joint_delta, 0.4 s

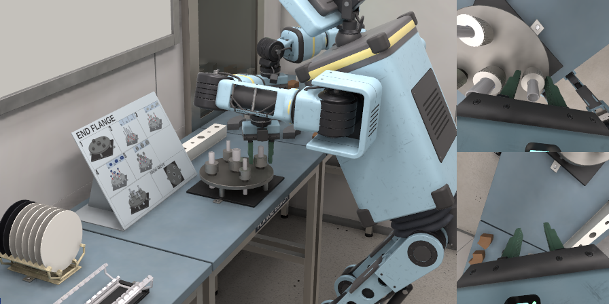R joints 121 58 -95 115 -88 87 103, 457 -274 166, 0 1 -100, 71 70 1, 44. L joints 120 2 -107 100 -90 73 -142, 392 -57 79, 0 0 -100, -86 -52 0, 49. Torso joints 401. Base. Camera -411 1769 908, 42 -83 -37, -90 -45 -1

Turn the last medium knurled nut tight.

L518505518509519515497500 B500500500
